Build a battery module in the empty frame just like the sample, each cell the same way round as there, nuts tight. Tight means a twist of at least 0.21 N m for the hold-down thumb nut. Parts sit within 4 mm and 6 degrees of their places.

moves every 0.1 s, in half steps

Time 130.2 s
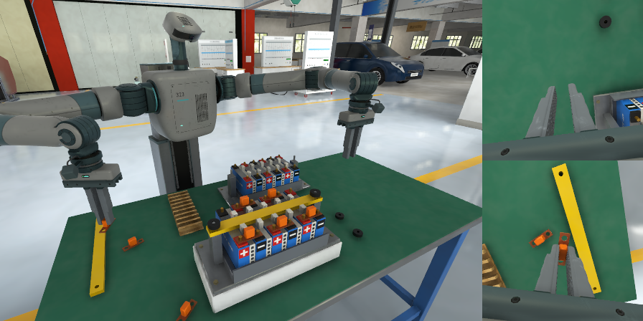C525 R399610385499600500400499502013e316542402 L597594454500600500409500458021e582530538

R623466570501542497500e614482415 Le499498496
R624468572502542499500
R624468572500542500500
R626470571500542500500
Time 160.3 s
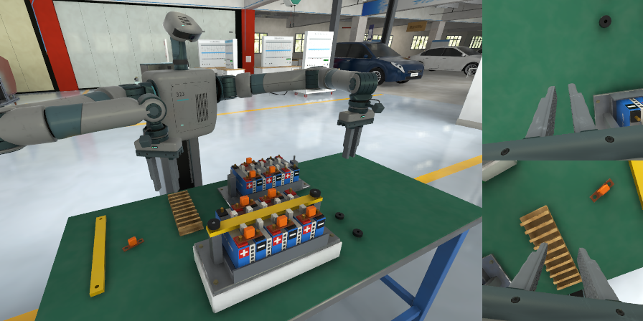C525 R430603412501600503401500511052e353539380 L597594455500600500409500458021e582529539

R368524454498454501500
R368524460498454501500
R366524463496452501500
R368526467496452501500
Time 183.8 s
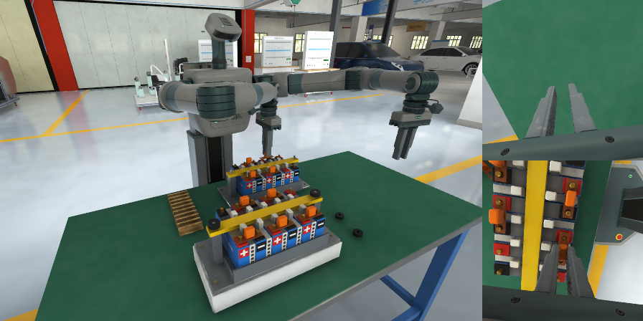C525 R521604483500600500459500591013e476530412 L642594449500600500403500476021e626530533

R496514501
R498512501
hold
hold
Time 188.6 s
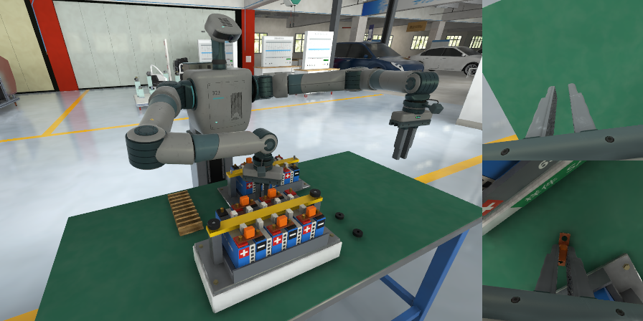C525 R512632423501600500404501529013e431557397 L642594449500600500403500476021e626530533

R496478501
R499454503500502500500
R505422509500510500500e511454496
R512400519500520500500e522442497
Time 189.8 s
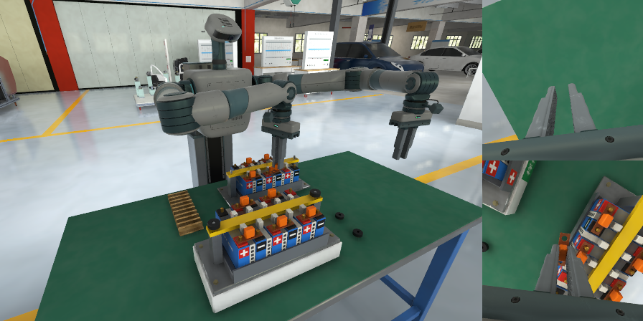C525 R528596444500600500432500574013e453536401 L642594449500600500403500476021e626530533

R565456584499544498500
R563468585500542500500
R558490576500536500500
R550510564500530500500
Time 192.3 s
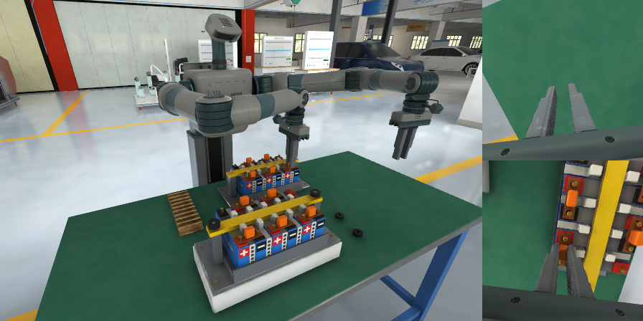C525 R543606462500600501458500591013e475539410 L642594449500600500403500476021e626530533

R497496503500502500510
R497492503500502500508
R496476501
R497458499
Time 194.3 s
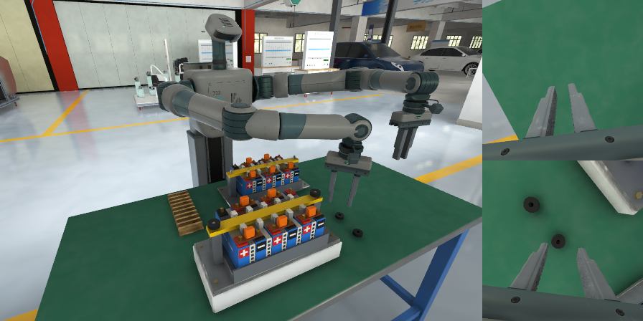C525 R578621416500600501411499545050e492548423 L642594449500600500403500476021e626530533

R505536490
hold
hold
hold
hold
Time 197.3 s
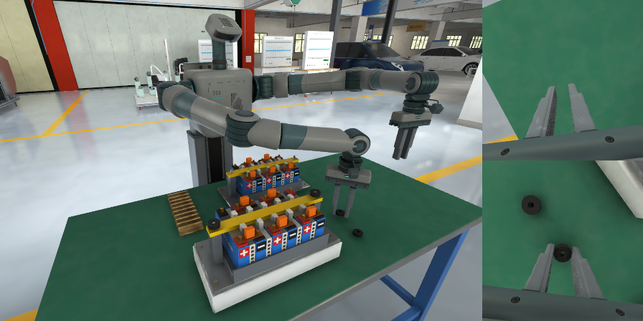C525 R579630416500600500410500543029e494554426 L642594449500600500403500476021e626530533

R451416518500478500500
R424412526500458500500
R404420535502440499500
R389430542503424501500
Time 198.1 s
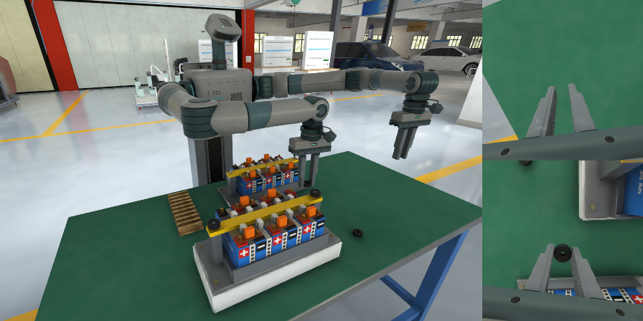C525 R547607427501600499405501469029e466541406 L642594449500600500403500476021e626530533

R374456546501412502500
R374458546501412504500
R374458546501412504500
R375460548501412504500
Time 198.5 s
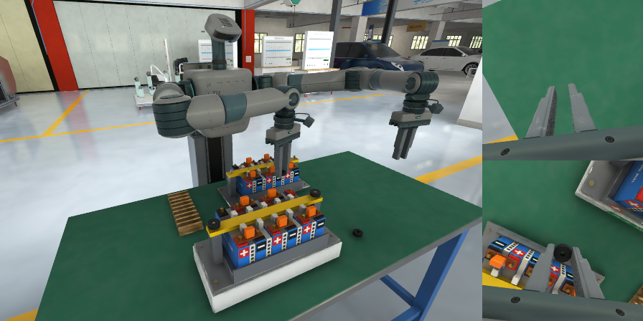C525 R527600435501600499432500427029e451537400 L642594449500600500403500476021e626530533

R375462548501412502500e416478481
R374464546501412502500
R374466546501414502500
R372474547501414502500
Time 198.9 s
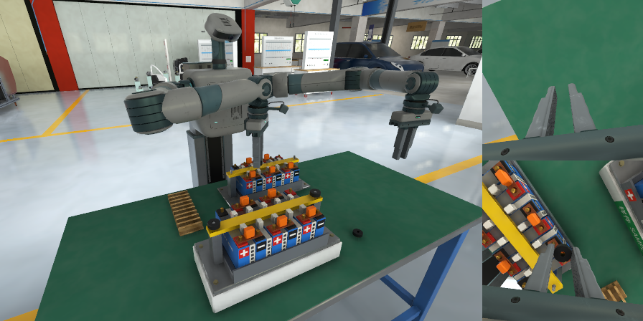C525 R506594442501600499476500403029e436533397 L642594449500600500403500476021e626530533

R372482547501418502500
R382498546501432502500
R397514539501450504500
R428528529501470504500
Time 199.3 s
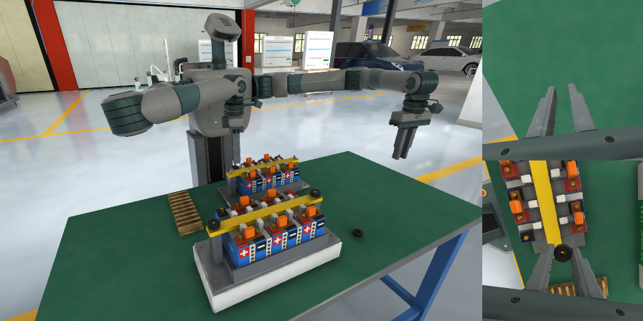C525 R487594449501600499513499401029e423534395 L642594449500600500403500476021e626530533

R455534518
R480526509
hold
hold
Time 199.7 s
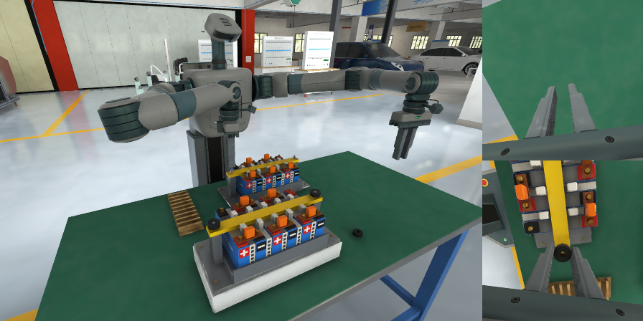C525 R484598450500600500517500401029e420538395 L642594449500600500403500476021e626530533

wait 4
R498500501
hold
hold
R498510501e493502498
R496518501e496514499
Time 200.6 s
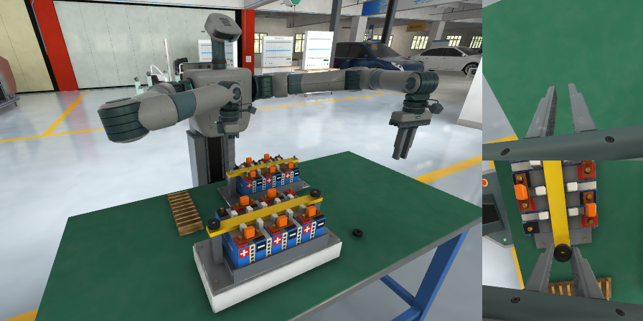C525 R484599450500600500517500401029e420538395 L642594449500600500403500476021e626530533

R496522501e493516498
R496520501499500498500 L498498501
R496516501
R496516501
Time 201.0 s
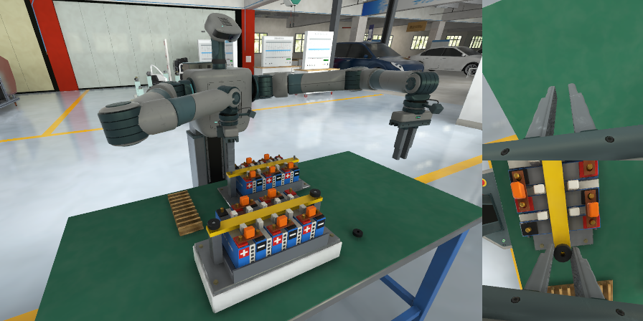C525 R483603451500600500517500401029e420540395 L642594449500600500403500476021e626530533

R498514501
R498514501
R498510501
R498508501
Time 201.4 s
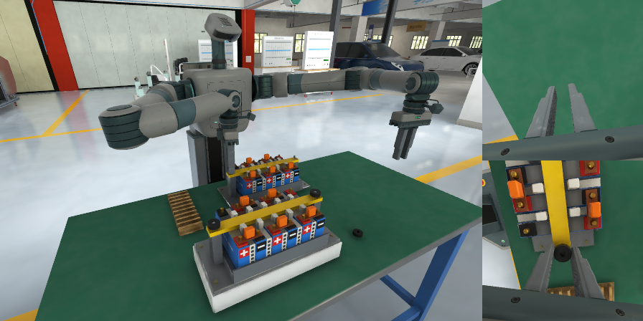C525 R484605450500600500517500401029e419543395 L642594449500600500403500476021e626530533

hold
hold
hold
L483502487500500500529
L465508469500498500500
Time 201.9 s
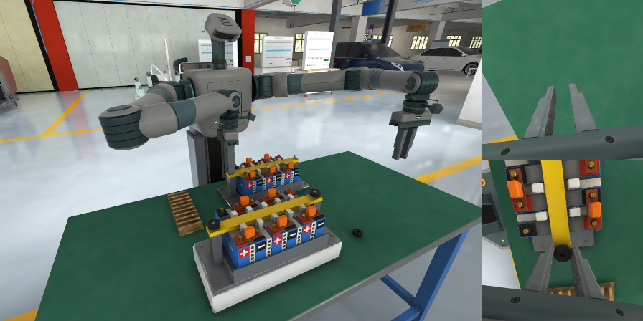C525 R484605450500600500517500401029e419543395 L641594449500600500403500476038e626530533

L441516445500492500500
L422522428500486500500
L408524416500480500500e468506418
L402526410499478498500
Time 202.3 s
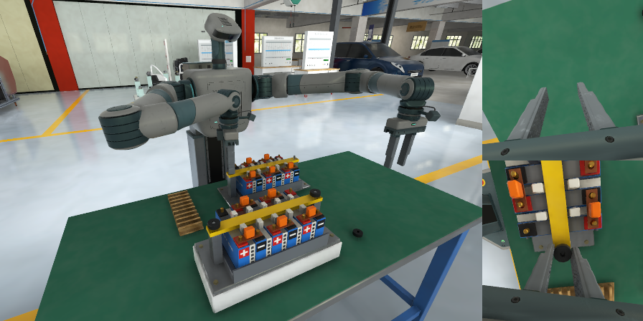C525 R484605450500600500517500401029e419543395 L630598438500600500405500469050e623532523

L401526408499476498500
L402528410500474500500
L402530410498474501500
L402532410498474501500e440514406
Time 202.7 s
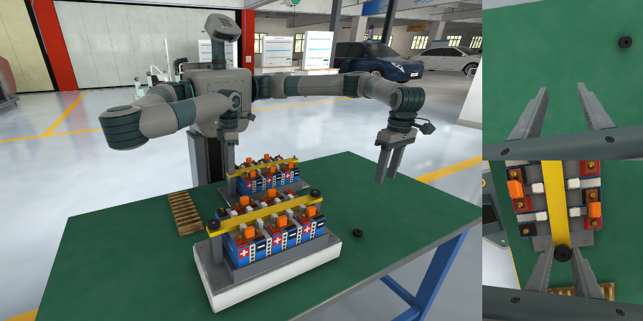C525 R484605450500600500517500401029e420543395 L614603422500600501411500455050e615534507

L402536411498476501500
L404538411500474500500
L405544413500474500500
L408552416499476498500
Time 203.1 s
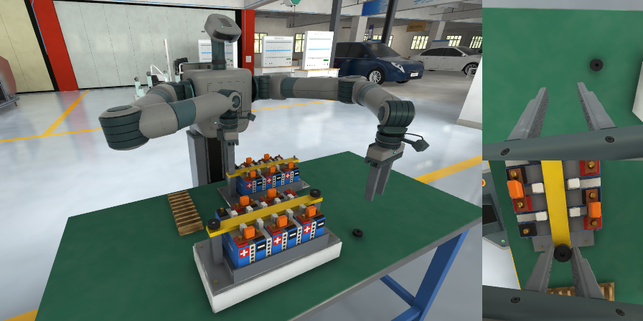C525 R484605450501600500517500401029e420543395 L598609407500600501418500442050e604537491

L419562425497480499500
L432566438497484499500
L453562458498488501500
L472550478e464532472
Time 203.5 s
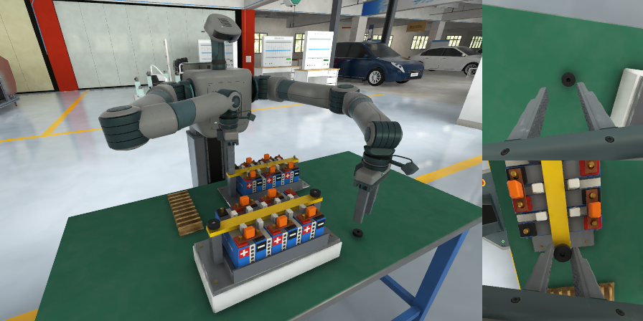C525 R484605450501600500517500401029e420543395 L586620395500600501425501434050e592544480

L489530491e481518485
Le489506491
hold
hold
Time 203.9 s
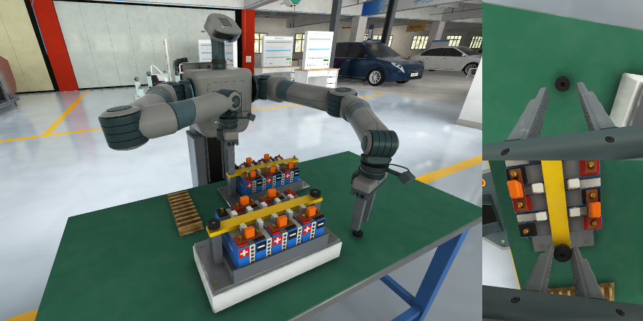C525 R484605450501600500517500401029e420543395 L585624394500600500426500433050e590546478

L499500503
hold
L501508502
L500526500
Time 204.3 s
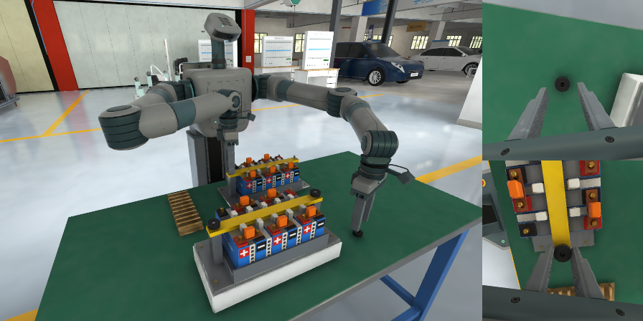C525 R484605450501600500517500401029e420543395 L585625394500600500426500433050e590546478

L500542500
L500550500
L501542502
L501530502
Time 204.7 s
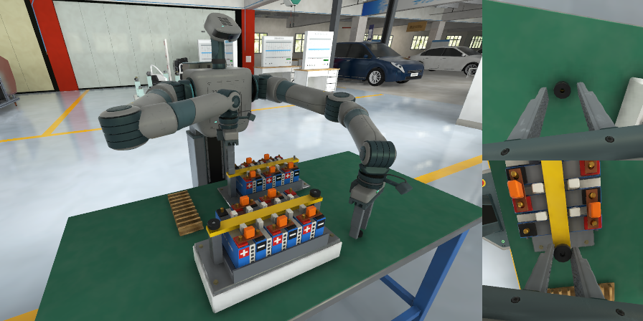C525 R484605450501600500517500401029e420543395 L585633393500600500426500433050e589551478

L501514502
L499506503
L499500503499500498460
L499498503499500498460
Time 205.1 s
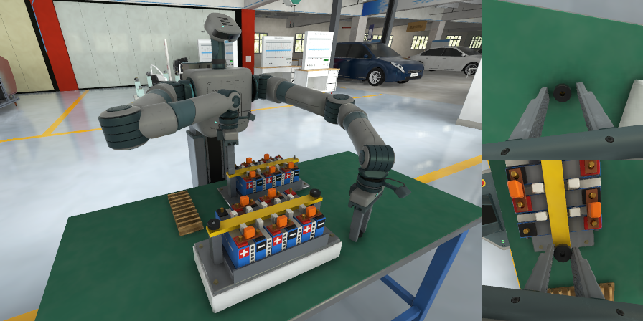C525 R484605450501600500517500401029e420543395 L585635393500600500426500433033e588552478

L501496502500500500467
hold
hold
hold
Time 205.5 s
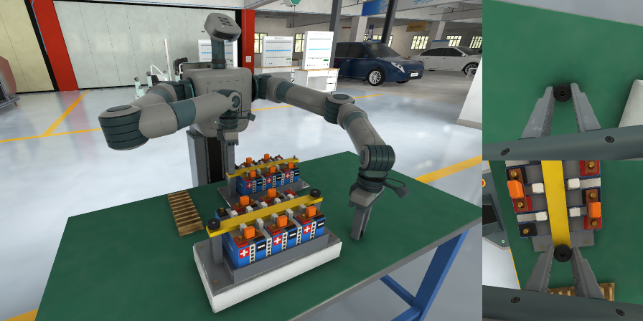C525 R484605450501600500517500401029e420543395 L585634393500600500426500433029e588552478

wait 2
L497474503
L496450508
L488420529499496498500
Re498506501 L480406555500494500500e555440541
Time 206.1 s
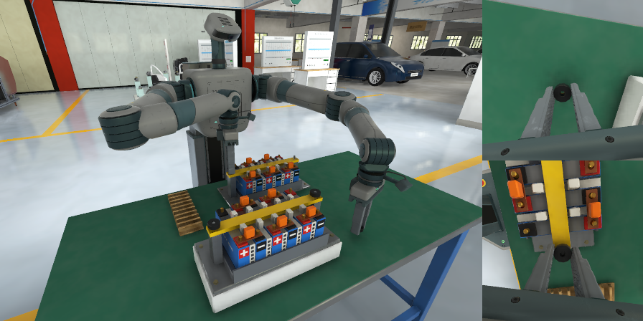C525 R484605450501600500517500401029e420543395 L585630394500600500426500433029e591548479

L469402581500488500500e571434564
L463408602501484502500e573440571
L457418615501480502500e571448576
L455426621503480501500e561454573
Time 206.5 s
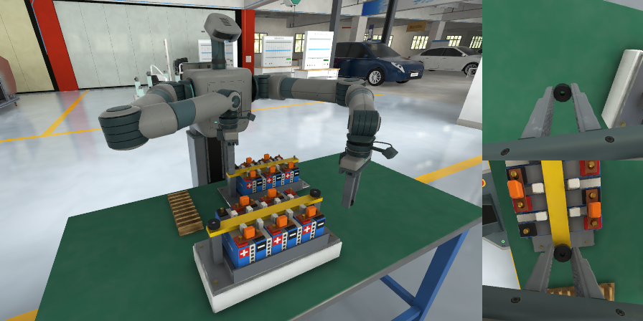C525 R484605450501600500517500401029e419543395 L579613409501600499432500427029e604537491

L452434625503478501500e555458573
L450438627503478503500e548458571
L450442627503478503500
L451444629503480503500
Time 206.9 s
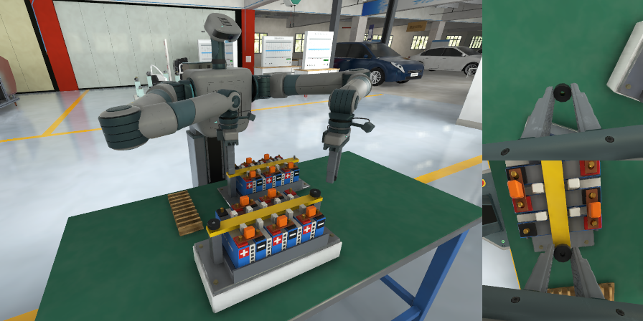C525 R484605450501600500517500401029e419543395 L572603427501600499440500420029e613530504

L449446630503480501500
L449448630503478501500
L450454632503478501500
L448460634503478501500e523470558
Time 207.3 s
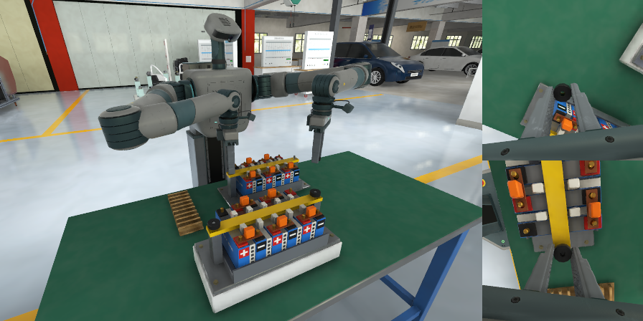C525 R484605450501600500517500401029e419543395 L563594451501600499452499412029e618524516

L448470634503480501500e520472555
L448484632503480501500e515476548
L454508620503484501500
L460532599503486501500
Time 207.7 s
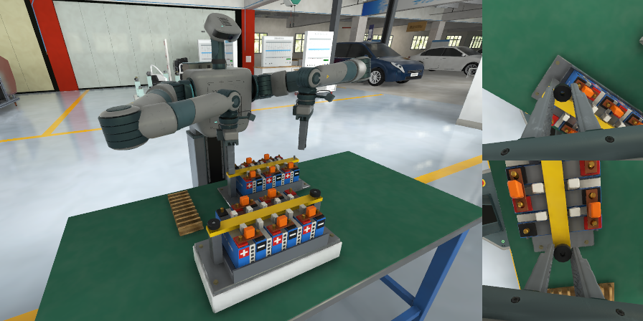C525 R484605450501600500517500401029e419543395 L554590473501600499462499407029e622520525

L473546567
L482548537
L491532518
L496516508
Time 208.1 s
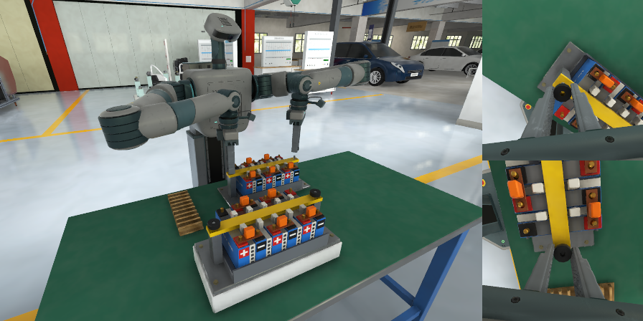C525 R484605450501600500517500401029e419543395 L551598482500600500466500406029e623524526

hold
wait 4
L497498499
hold
hold
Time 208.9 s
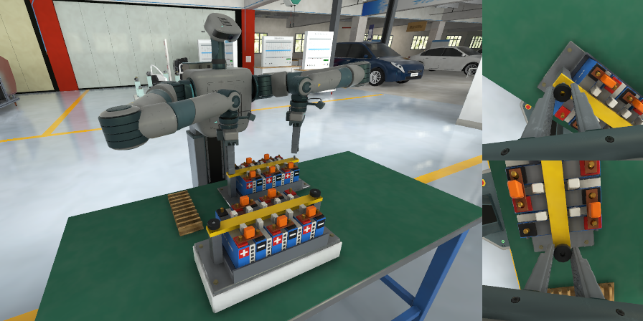C525 R484605450501600500517500401029e419543395 L551599482500600500466500406029e623524526

hold
L498506501
L496514499
L496518499
L498518501
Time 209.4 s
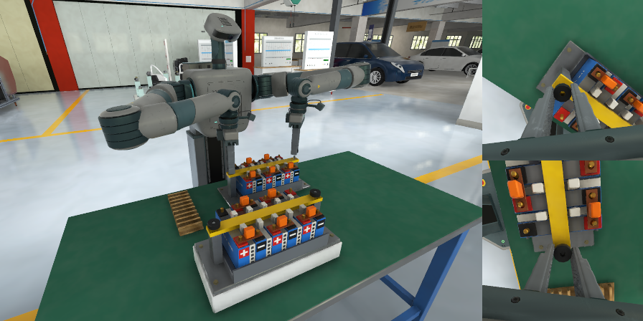C525 R484605450501600500517500401029e419543395 L551601481500600500466500406029e623526525

L498516501
L498516501
L498514501
L498514501
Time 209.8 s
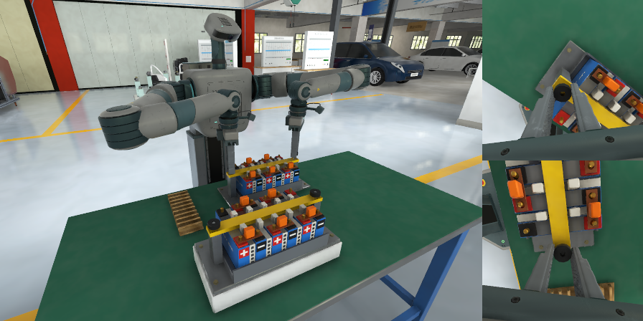C525 R484605450501600500517500401029e419543395 L551603481500600500466500406029e623527524

L498514501
L498510501
hold
hold
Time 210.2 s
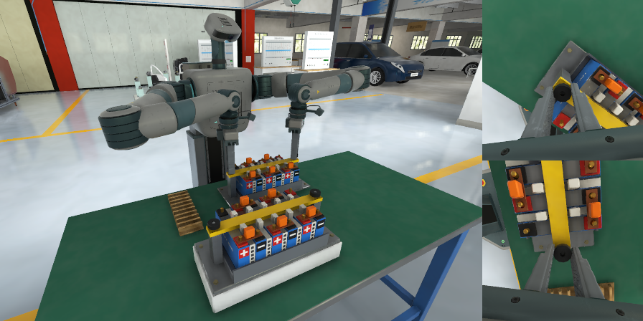C525 R484605450501600500517500401029e419543395 L551605481500600500466500406029e623529524

hold
R496502501500546500500 L498498501500544500500
R497502503500592500500 L498498501500590500500
R497502503500626500500e500498500 L500498500500624500500e501502502
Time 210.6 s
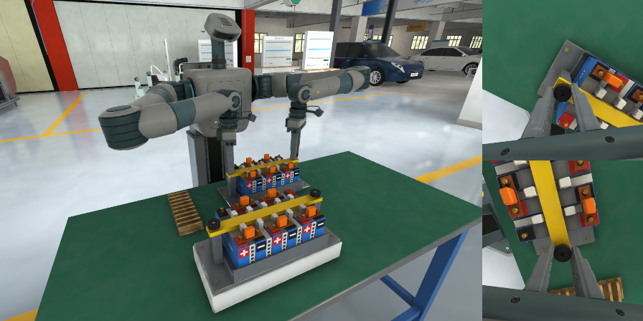C525 R484605451501600500496500400029e419543395 L551605481500600500447500415029e623530524

R497502503501638502500 L500498500500634500500
R497502503503642501500 L499498498500636500500
R497502503502642499500e498496501 L501498497500638500500
R497502503502642499500 L501498496500638500500
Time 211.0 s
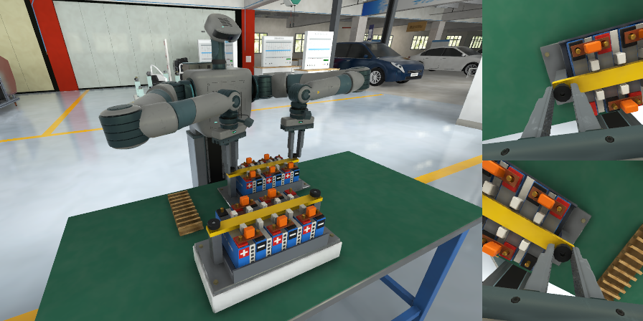C525 R484605451501600500432500426029e420542395 L551605482500600500405500468029e623530524

R497502503502642499500 L501498496500638500500e503504501
R497502503502644499500 L499498496500638500500
R497502503502644499500 L498498494498638501500
R497502503502642499500e500500500 L498498494498638501500
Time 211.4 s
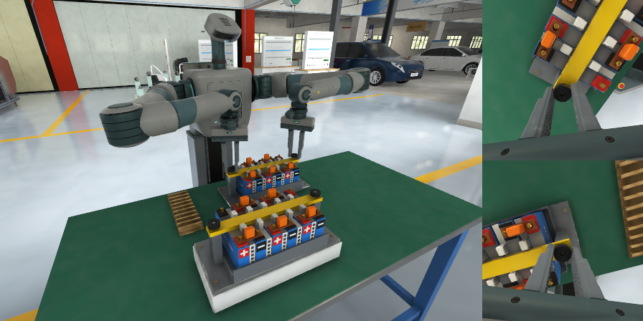C525 R484605451500600499401500510029e420541395 L551605482500600501417500555029e623531524

R499502503502642499500 L498498492498638501500
R499502504502642499500e498494501 L496498493500638500500e498502494
R499502503502642499500 L496498493500638500500e501504497
R499502503502644499500 L494498494500638500500e501506496
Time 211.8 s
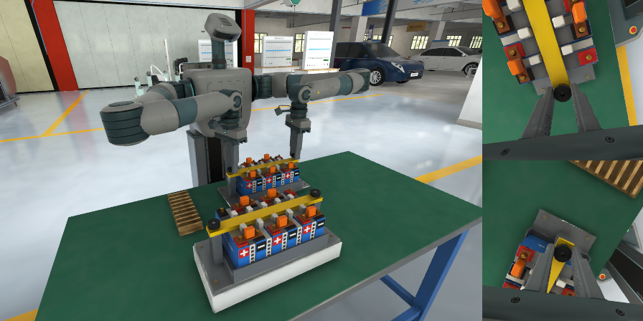C525 R484605451500600499432500573029e421540395 L551605481501600501473500596029e623532524

R499502503501646497500 L494498494498640501500e496506495
R499502503501648497500 L494498494499642503500e497508497
R499502503501650497500 L492498494501644502500e501506497
R499502503502650499500 L492498494501646502500e501506497
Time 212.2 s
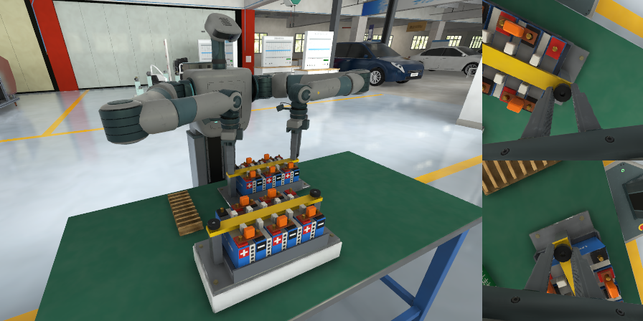C525 R484605450500600500510500600029e420539395 L551606481501600500552499586029e623533524

R499502503502650499500 L491498497498646501500e499506496
R499502503502650499500 L491498497498646501500e499508496
R499502503501650497500 L491498499499644503500e497510497
R499502503499648498500 L491498499501644502500e499510496
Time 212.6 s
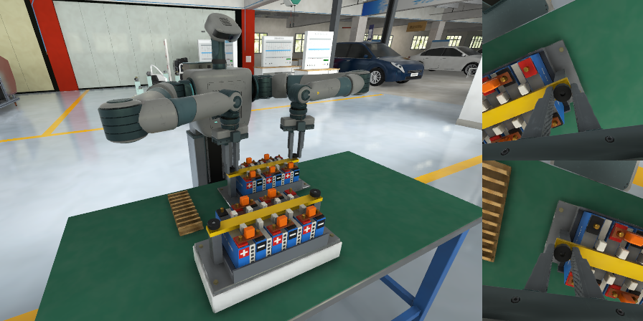C525 R484605450500600500588500547029e420538395 L551606481501600500600499507029e623533524

R499502503499646498500 L492498501501642502500e499506498
R498502501501630497500 L492498501501628502500
R499502503501588497500 L492498501499586503500
R499502503501546497500
